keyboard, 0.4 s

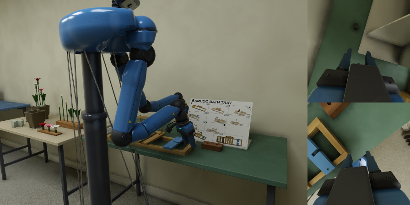R 184 412 1089, 30 94 17, 50 0 -87, 44. L 286 434 1595, 46 86 -22, -42 0 -91, 44. Base. Camera 1306, 0 17 99, 100 2 0

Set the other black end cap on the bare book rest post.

L> d82 r3 s12 k1 e5 l3
